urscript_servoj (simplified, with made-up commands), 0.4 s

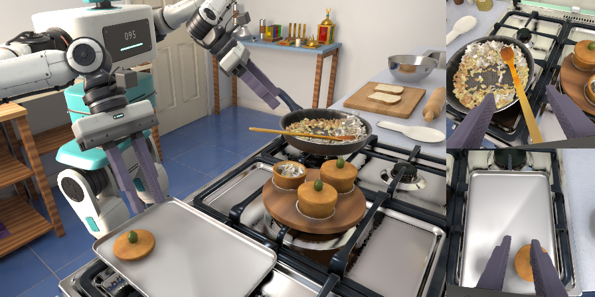R joints 85 79 -76 116 -112 84 61, 492 -430 152, 45 -19 -87, -41 -91 -1, 30. L joints 114 4 -107 89 -110 84 103, 585 7 209, 68 19 -71, 27 -96 0, 80. Torso joints 381. Base. Camera 811 -785 493, -38 80 -47, 91 42 -3
right: servoj([1.4809, 1.3798, -1.3244, 2.0212, -1.9558, 1.4619, 1.0569])
right: rq_move(195)
left: servoj([1.9849, 0.0647, -1.8609, 1.5567, -1.9243, 1.4649, 1.7970])
left: rq_move(96)
set_torso([0.381])
set_base([0.000, 0.000, 0.0000])

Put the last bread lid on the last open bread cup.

right: servoj([1.4138, 1.4900, -1.3500, 2.0816, -1.9792, 1.3931, 1.0895])
left: servoj([1.9853, 0.0642, -1.8610, 1.5571, -1.9244, 1.4657, 1.7978])
set_base([0.000, 0.000, 0.0004])
